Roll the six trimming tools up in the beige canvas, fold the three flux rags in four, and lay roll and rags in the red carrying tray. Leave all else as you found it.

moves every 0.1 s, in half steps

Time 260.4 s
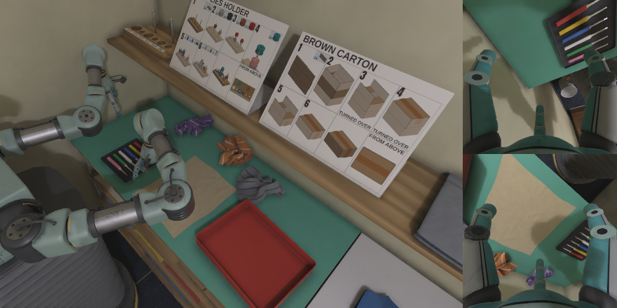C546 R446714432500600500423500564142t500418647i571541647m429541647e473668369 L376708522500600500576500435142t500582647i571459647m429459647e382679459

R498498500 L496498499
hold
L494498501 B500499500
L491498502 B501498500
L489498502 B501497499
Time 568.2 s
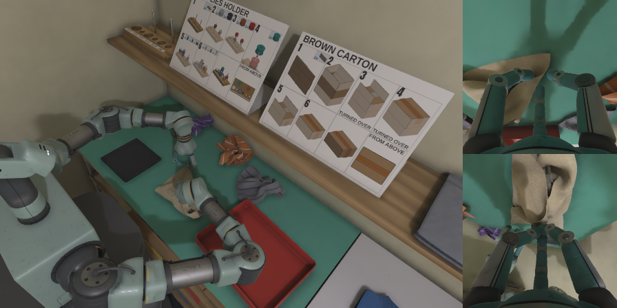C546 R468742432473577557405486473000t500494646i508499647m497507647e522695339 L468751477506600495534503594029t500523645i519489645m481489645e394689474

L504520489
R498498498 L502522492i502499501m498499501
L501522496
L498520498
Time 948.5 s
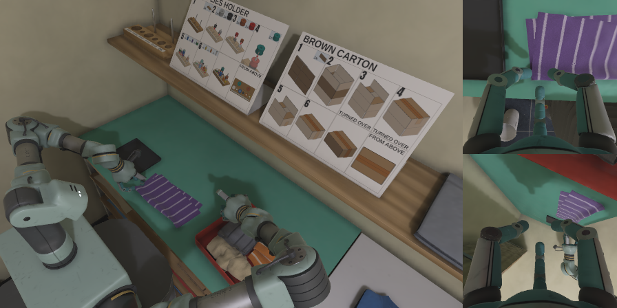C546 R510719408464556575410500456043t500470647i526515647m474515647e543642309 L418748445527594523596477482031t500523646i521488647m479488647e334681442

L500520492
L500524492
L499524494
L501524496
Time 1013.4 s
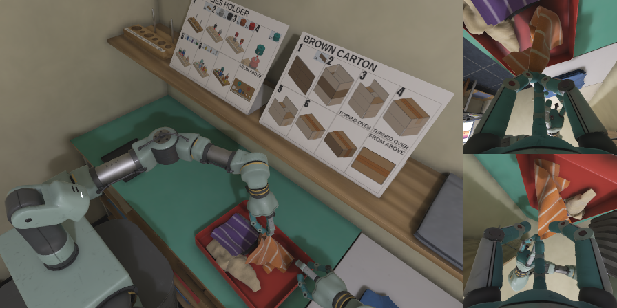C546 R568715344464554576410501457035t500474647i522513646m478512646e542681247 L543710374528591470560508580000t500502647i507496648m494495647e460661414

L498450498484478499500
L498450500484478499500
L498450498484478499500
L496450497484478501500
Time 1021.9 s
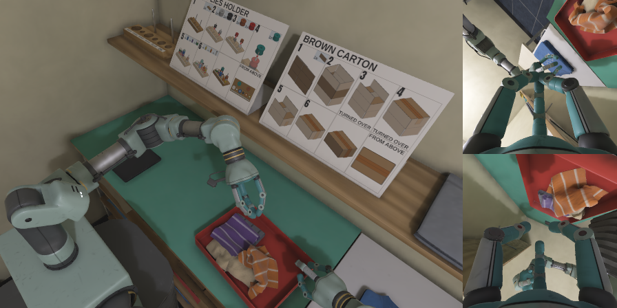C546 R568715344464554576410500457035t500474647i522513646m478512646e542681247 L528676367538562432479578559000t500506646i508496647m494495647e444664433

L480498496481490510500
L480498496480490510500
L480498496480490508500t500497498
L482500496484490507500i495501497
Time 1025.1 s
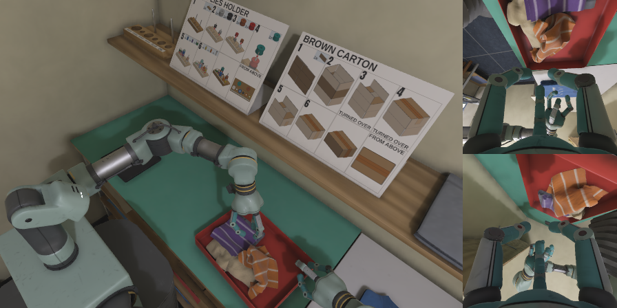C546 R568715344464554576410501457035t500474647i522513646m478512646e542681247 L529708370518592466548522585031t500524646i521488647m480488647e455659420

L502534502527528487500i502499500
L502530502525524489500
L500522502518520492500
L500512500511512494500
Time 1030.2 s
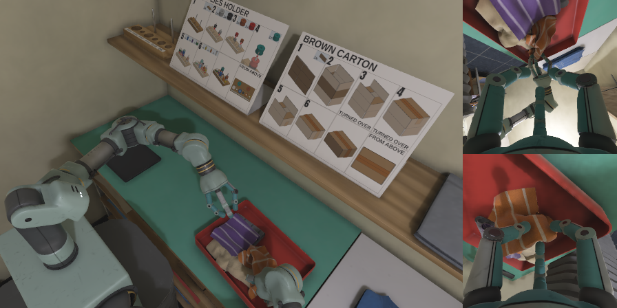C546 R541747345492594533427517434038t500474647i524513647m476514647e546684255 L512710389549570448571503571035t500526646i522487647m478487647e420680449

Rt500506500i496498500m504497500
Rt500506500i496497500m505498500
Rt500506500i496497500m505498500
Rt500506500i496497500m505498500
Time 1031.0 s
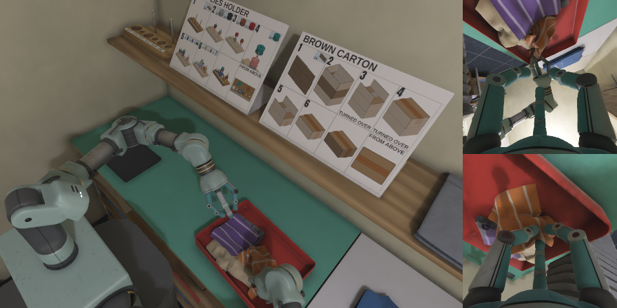C546 R541747345492594533427517434012t500489647i514508647m487508647e546684255 L512710389549570448571503571035t500526646i522487647m478487647e420680449

Rt500506500i495497500m505497500
Rt500506499i495497499m505497499
Rt500507499i494497499m506496499
Rt500507499i494496499m507496499
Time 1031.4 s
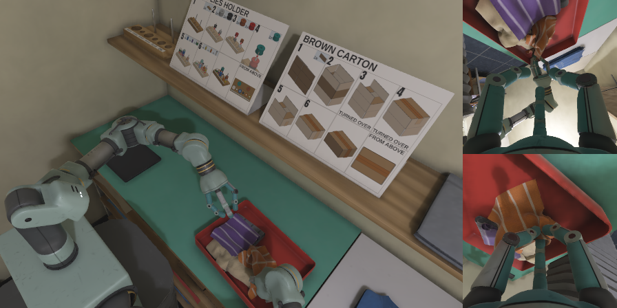C546 R541747345492594533427517434006t500493648i511507648m489507648e546684255 L512710389549570448571503571035t500526646i522487647m478487647e420680449

Rt500504498i497498498m504497498
Rt500515492i484490490m518489489
Rt500525484i472483479m529482477
Rt500531478i466479470m536478468
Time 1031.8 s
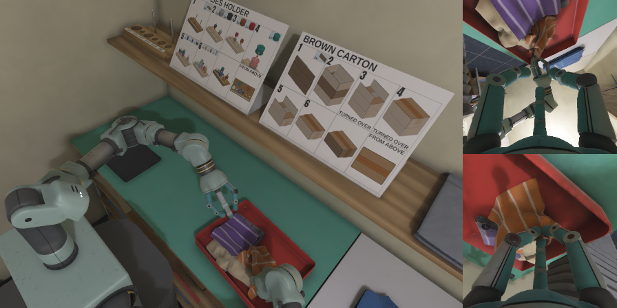C546 R541747345492594533427517434003t500495648i509506647m491508649e546684255 L512710389549570448571503571035t500526646i522487647m478487647e420680449

hold
Ri467480471
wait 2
R498484502 L496496501
R499470506 L493496505498500498500
R500450510 L490494508495500497500
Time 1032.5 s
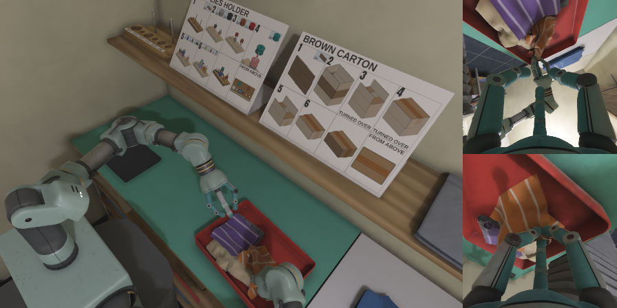C546 R542745346492594534427517434002t500495648i509506647m491508649e546683255 L512709389549569447571503571035t500526646i522487647m478487647e420680449

R501438515 L485494513493498496500
R503428517 L483492515493498496500
R503424517 L480492516493498494500
R503422517 L480492518493498494500
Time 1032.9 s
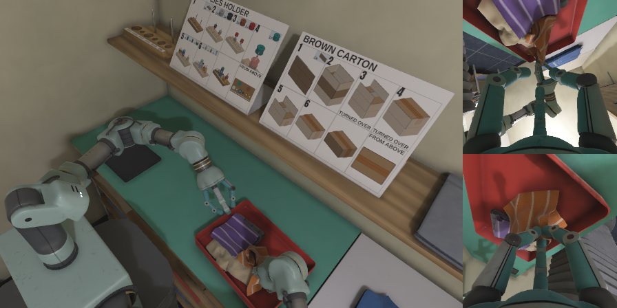C546 R542736348492594533427517434002t500495648i509506647m491508649e547679258 L510709392551566445570505571035t500526646i522487647m478487647e416683451

R501422516 L478492518493498494500
R501422516 L476492517493498494500
R501422516 L474492519495498493500
R503422517 L471490521495496493500
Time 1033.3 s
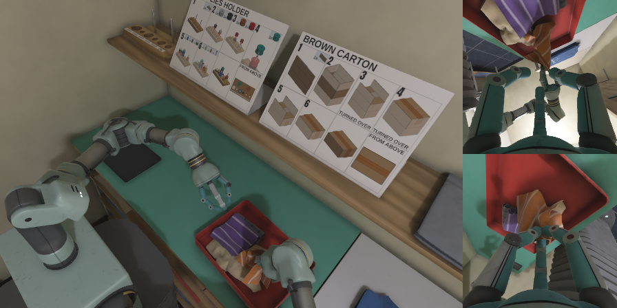C546 R543722351492594533427517434002t500495648i509506647m491508648e548675261 L506707395554562444569505572035t500526646i522487647m478487647e411685452

R501422516502500502500 L469490522495494493500
R501422516 L466490524493494494500
R501422515502500502500 L464490525493494492500
R499422514502500502500 L464490525493494492500
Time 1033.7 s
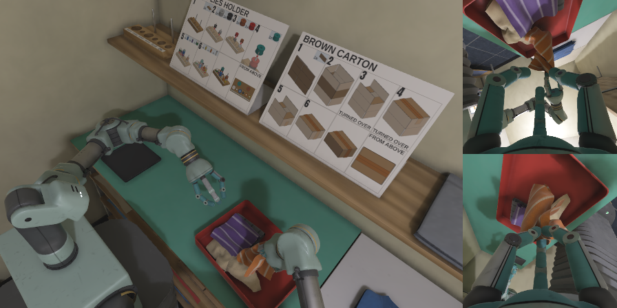C546 R544710353491593534427517434002t500495648i509506647m491508648e548670264 L501706399558558443567505574035t500526646i522487647m478487647e403687454

R497422514502500502500e502462521 L462490527493492492500
R493422513504498503500e500460520 L462490527493492492500
R490422510 L459490528493492492500
R488422510502498502500 L457490530493494494500
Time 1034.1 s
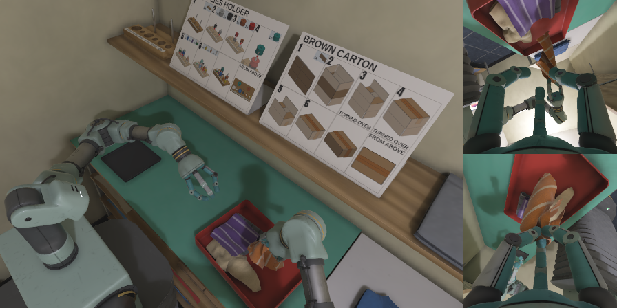C546 R543697355489593536427517434002t500495648i509506647m491508649e548663267 L496705404563554444564505577035t500526646i522487647m478487647e394689455

R484420509501498504500 L456490534491494494500
R483418513501498504500 L454490535489494494500
R481416514501498504500 L451490537489494496500
R476416515501496504500 L449488538489494496500
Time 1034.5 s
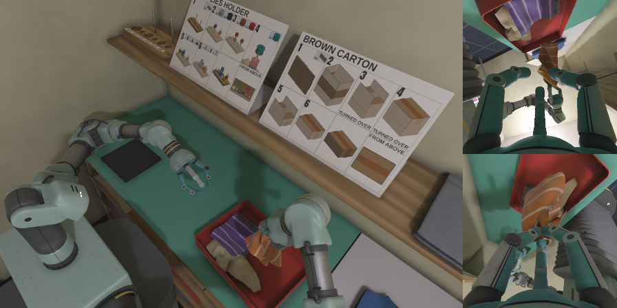C546 R541685358487592536427515433002t500495648i509506647m491508649e548657270 L489703410567549443561508579035t500526646i522487647m478487647e384692456

R474420515501496506500 L447490538488494498500
R472424517501496506500 L449490538486494497500
R472430519501496506500 L451490537488494498500
R471438521501496504500 L454492535489494496500
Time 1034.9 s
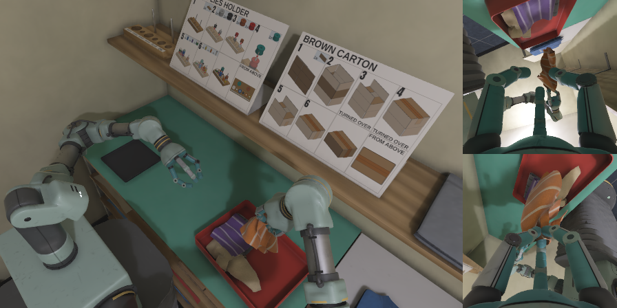C546 R536673361483592536428513432002t500495648i509506647m491508649e547650275 L481702416569544443559512580035t500526646i522487647m478487647e373693455

R471446523501496504500 L457492532489494496500
R468454524501496504500 L459494530491494496500
R466458528501496504500 L461492529491494496500
R463462531501496504500 L464494527490496498500
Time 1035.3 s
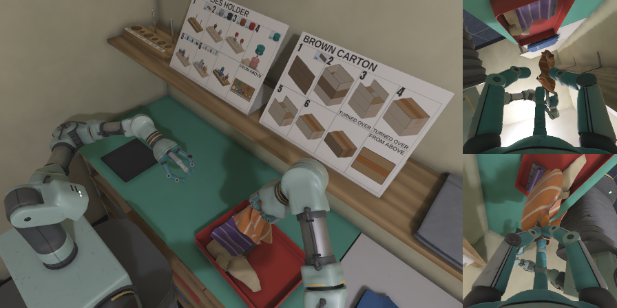C546 R531665365480591536429512430002t500495648i509506647m491508649e546645281 L474701421572539443556516581035t500526646i522487647m478487647e364694453

R460464535503496505500 L464494527490496498500
R457464538e489470543 L466494526492496498500
R456464542503498505500e489470545 L466494526493496496500
R452466545 L466492524493496496500
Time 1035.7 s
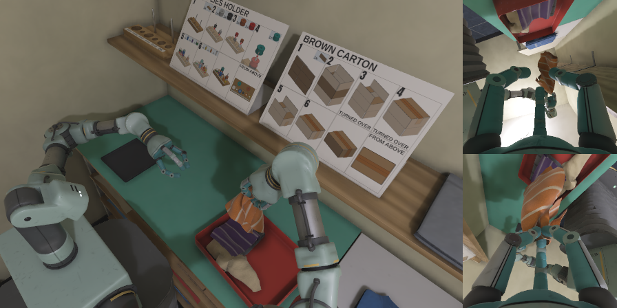C546 R525660372477590537430511429002t500495648i509506647m491508649e544640287 L469700426574535443554519582035t500526646i522487647m478487647e358694451

R449470547503496505500 L466494524493496496500
R449474551 L469494522493496496500
R446474554503496505500 L469496520493496496500
R443478558 L471494521493496496500
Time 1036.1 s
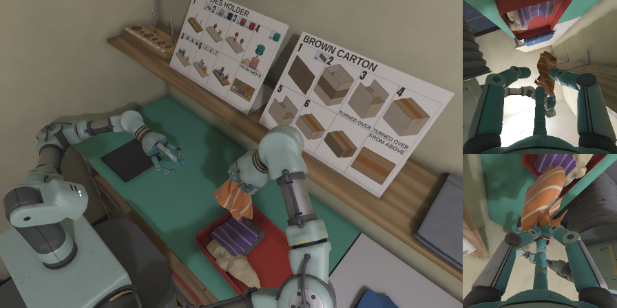C546 R516656381474589537431510428002t500495648i509506647m491508649e542636296 L464700430576531443553521582035t500526646i522487647m478487647e352694449

R441480559503498505500 L474494519493496496500
R438484561 L474496519
R440486561504498503500e476482565 L476496515494498499500
R446490554504498503500 L481496514494498499500
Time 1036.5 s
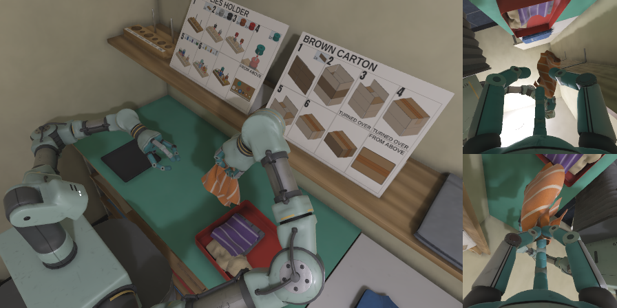C546 R507653391472588538432510427002t500495648i509506647m491508649e539633306 L460699434577528443552524582035t500526646i522487647m478487647e348694448

R458494542 L484496509
R474496525
R488498510
hold
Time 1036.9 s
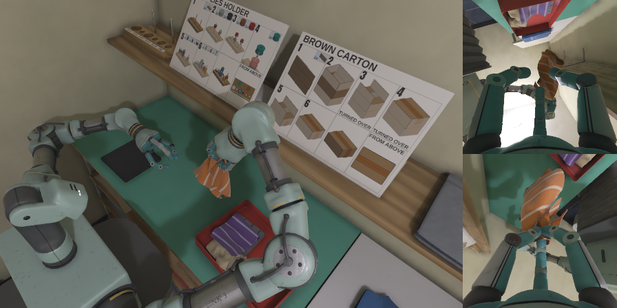C546 R502653396472588538432510427002t500495648i509506647m491508649e536631312 L458699435578527443552525582035t500526646i522487647m478487647e346693447

hold
hold
hold
R501498496
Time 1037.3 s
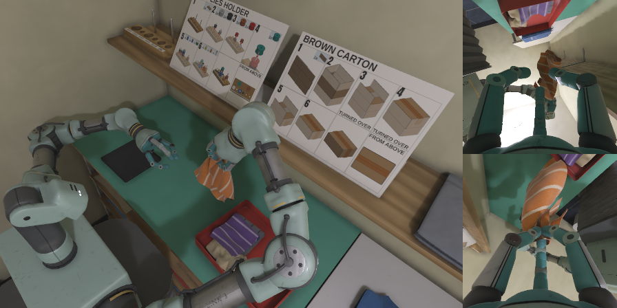C546 R502653396471588538432510427002t500495648i509506647m491508649e536631312 L459699435578527443552525582035t500526646i522487647m478487647e346693447

R501498494 L503498496
hold
hold
hold
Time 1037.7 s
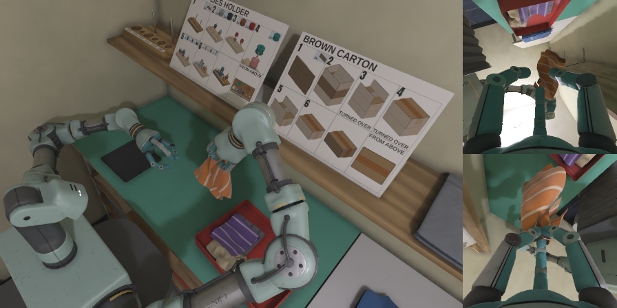C546 R503653396471588538432510427002t500495648i509506647m491508649e537631312 L459699435578527443552525582035t500526646i522487647m478487647e346694447

hold
hold
hold
hold
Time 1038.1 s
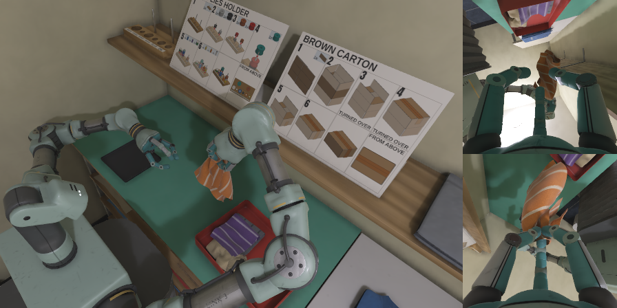C546 R502653396471588538432510427002t500495648i509506647m491508649e537631311 L459699435578527443552525582035t500526646i522487647m478487647e347694447

hold
hold
hold
hold
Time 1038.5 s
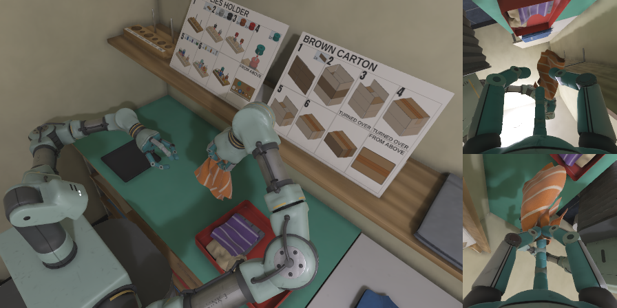C546 R503653396471588538432510427002t500495648i509506647m491508649e537631311 L459699435578527443552525582035t500526646i522487647m478487647e347694447

hold
hold
hold
hold
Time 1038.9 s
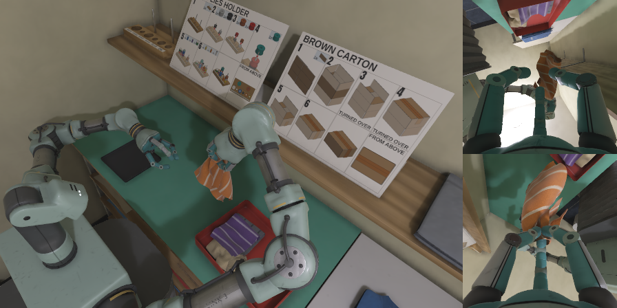C546 R503653396471588538432510427002t500495648i509506647m491508649e537631311 L459699435578527443552525582035t500526646i522487647m478487647e347694447

hold
hold
hold
hold
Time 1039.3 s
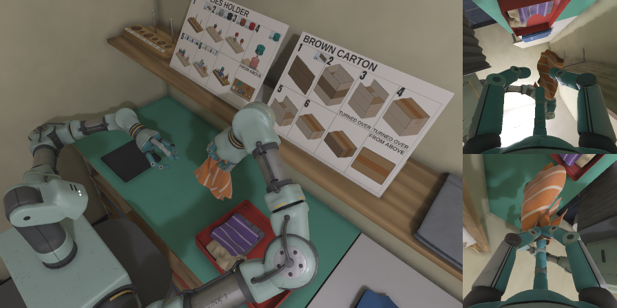C546 R503653396471588538432510427002t500495648i509506647m491508649e537631311 L459699435578527443552525582035t500526646i522487647m478487647e347694447

hold
hold
hold
hold
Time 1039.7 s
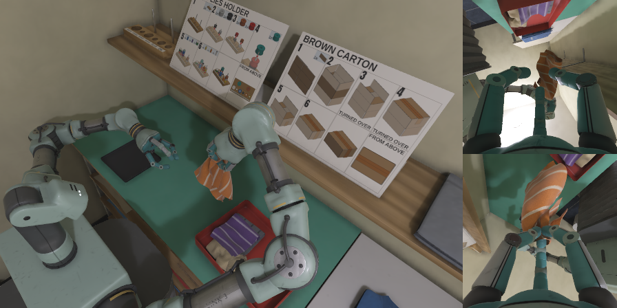C546 R503653396471588538432510427002t500495648i509506647m491508649e537631311 L459699435578527443552525582035t500526646i522487647m478487647e347694447

R501498496498504502500
R501498496495510505500
R501498496492520507500
R498498498490528510500
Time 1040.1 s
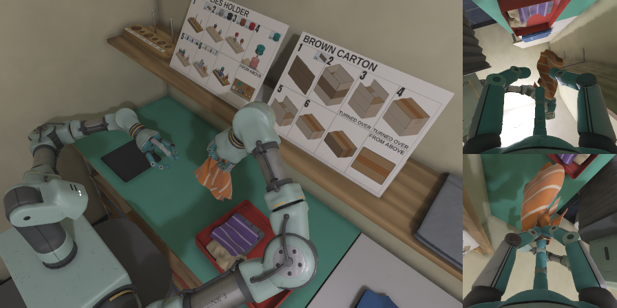C546 R503653396472588538427506432002t500495648i509506647m491508649e536630311 L459699435578527443552525582035t500526646i522487647m478487647e347694447

R498498498488532510500
R498498498487534512500
R498498498487534512500
R498498498489534514500
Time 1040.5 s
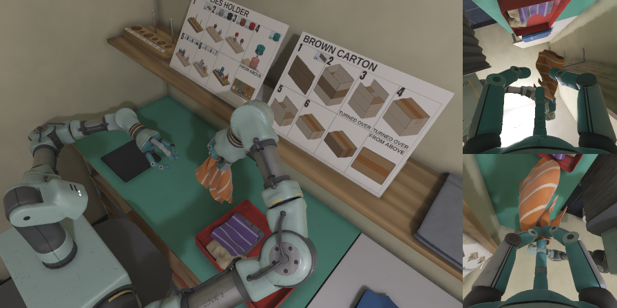C546 R502653396473589536416496447002t500495648i508506647m492509648e535628311 L459699435578527443552525582035t500526646i522487647m478487647e347694447

R498498498487534514500
R498500498487534514500
R498500498487534512500e486482499
R498500498489534512500
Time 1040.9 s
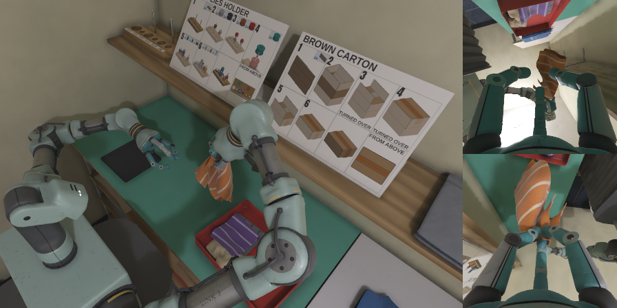C546 R502654396473590535408486464002t500495648i508506647m492509648e533625311 L459699435578527443552525582035t500526646i522487647m478487647e347694447

R498500498489534512500 L499496496
R498498498489534514500
R498500498489534514500e494496507
R498500498489534514500
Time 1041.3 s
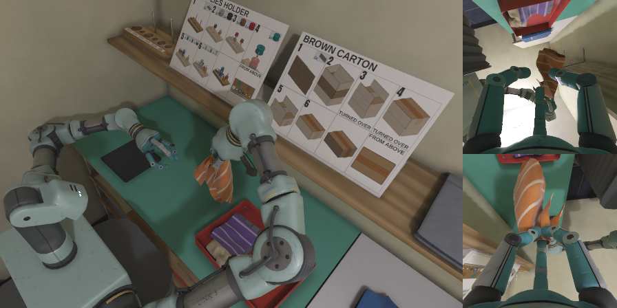C546 R502654396473590535404477484002t500495648i508506647m492509648e531623310 L459699434578527443552525582035t500526646i522487647m478487647e346694447

R498500498489532512500e500504510
R498500498489534512500
R496500497489534514500e504506511
R496500497489534514500
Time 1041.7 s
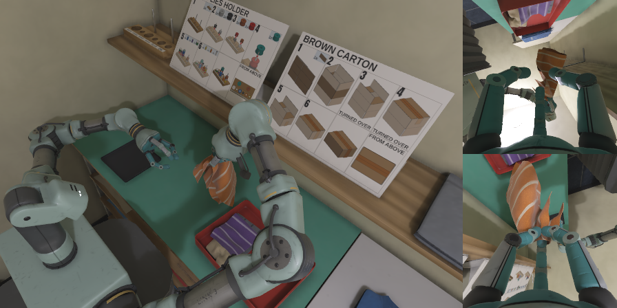C546 R502654397473590534405470504002t500495648i508506647m492509648e531623310 L459699434578527443552525582035t500526646i522487647m478487647e346694447

R496500497489534514500
R498500500491534514500e501504506
R498500500491534514500
R498502500493534515500
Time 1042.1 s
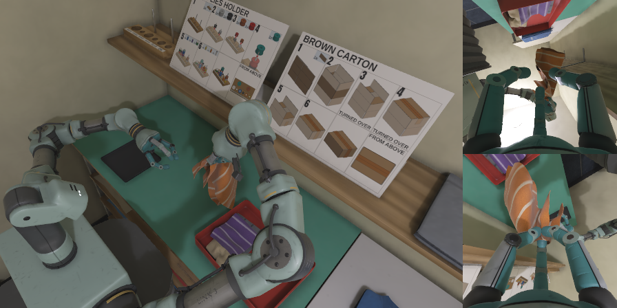C546 R501655397472590534410463523002t500495648i508507647m492509648e531623311 L459699434578527443552525582035t500526646i522487647m478487647e346694447

R498502498492536517500
R496502497492536517500
R496500497492536517500
R498500498492534517500e506508501
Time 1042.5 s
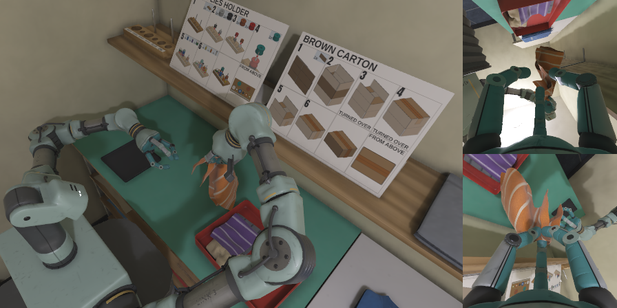C546 R501656397471589536420457542002t500495648i508507647m492509648e531622309 L459699434578527443552525582035t500526646i522487647m478487647e346694447

R498502500492534517500e511516504
R498502500492534517500e517524506
R498504498492532519500
R496502497494532519500e512518502
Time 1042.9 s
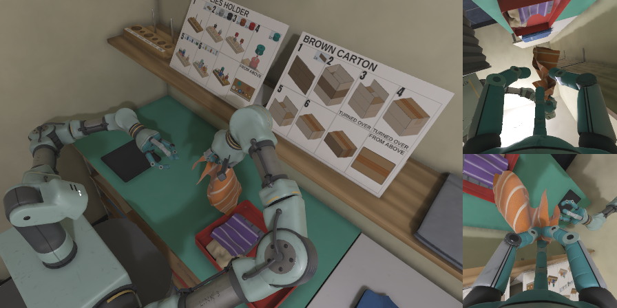C546 R500656398469587538434452558002t500495648i508507647m492509648e533624309 L459699435578527443552525582035t500526646i522487647m478487647e346694447

R496504497494532519500e512520502
R496502499494532519500e513522505
R498502500492530519500
R498502500492528521500
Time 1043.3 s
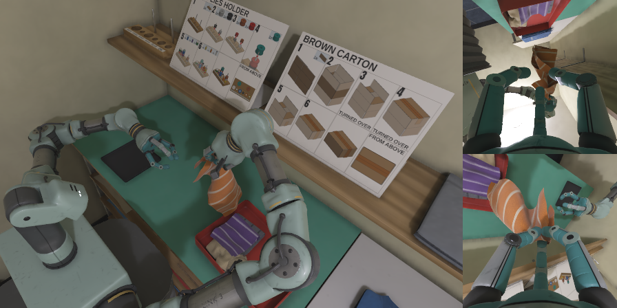C546 R500657398467586540449448569002t500495648i508507647m492509648e535627309 L459699434578527443552525582035t500526646i522487647m478487647e346694447

R498504498493528523500e512518500
R498504498493528523500e516526499
R498506498495528523500
R498506498495528523500
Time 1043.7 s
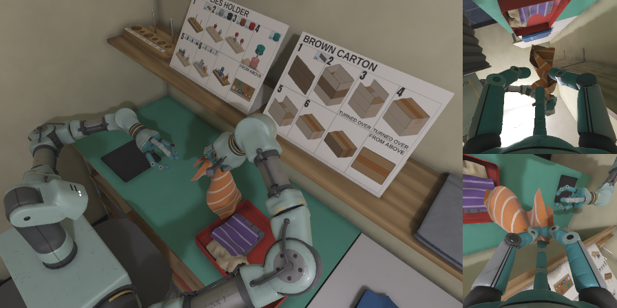C546 R499658398462582542470446578002t500495648i507507647m492509648e537630308 L459699434578527443552525582035t500526646i522487647m478487647e346694447

R498506500495526525500
R496506497497526526500e518526493
R496506499496526528500e522536494
R498508498498526528500
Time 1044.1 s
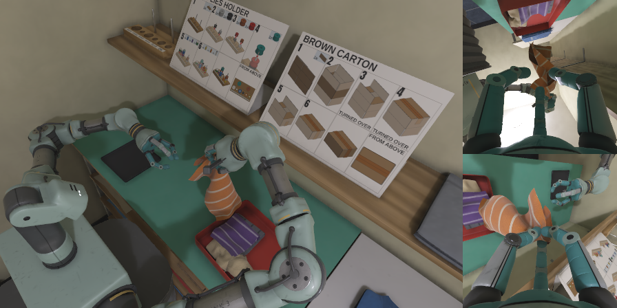C546 R499659399457577547490445583002t500495648i507506647m492509648e539634306 L459699434578527443552525582035t500526646i522487647m478487647e346694447

R498508498498526530500
R498508498498526530500
R496508497498526530500
R496508497500526531500
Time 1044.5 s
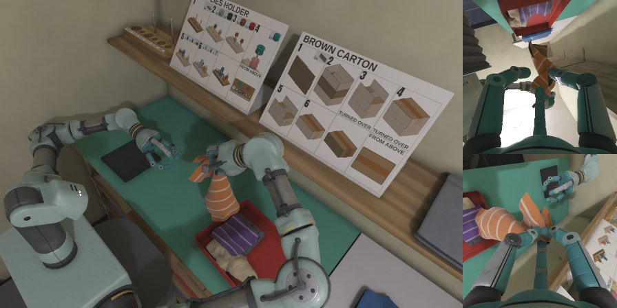C546 R498661399452570552512446583002t500495648i507506647m492509648e542638303 L459699434578527443552525582035t500526646i522487647m478487647e346694447

R496510497500524531500
R498510498501524533500
R498510500501524533500
R498510500501522533500
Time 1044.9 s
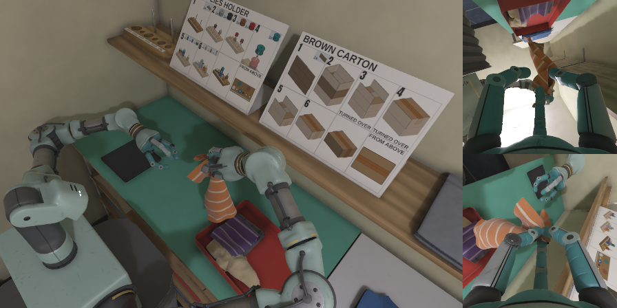C546 R498662400448562559530449581002t500495648i507506647m492509648e545643299 L459699434578527443552525582035t500526646i522487647m478487647e346694447

R496508497501520527500
R496506497501514523500i469480472
R496502497501510515500
hold
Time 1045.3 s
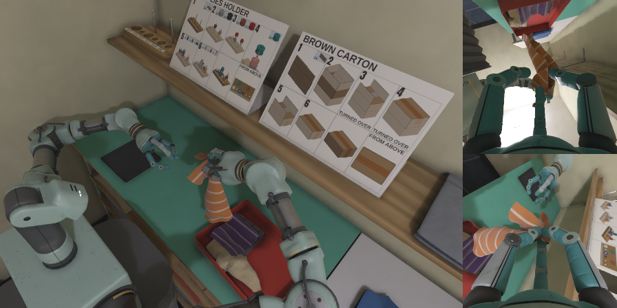C546 R497664400446554564545454577001t500495648i507506646m492509648e546646296 L459699434578527443552525582035t500526646i522487647m478487647e346694447

hold
hold
hold
hold
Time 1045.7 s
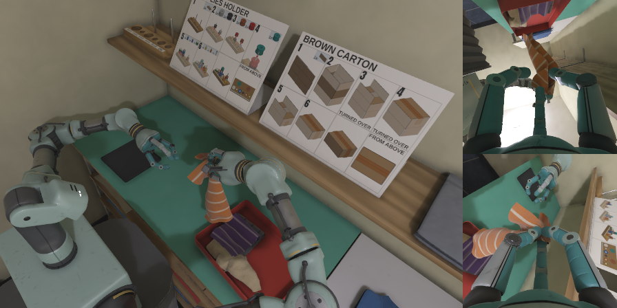C546 R497664400446554565545454576001t500495648i507506646m492509648e547646295 L459699434578527443552525582035t500526646i522487647m478487647e346694447

hold
hold
hold
hold
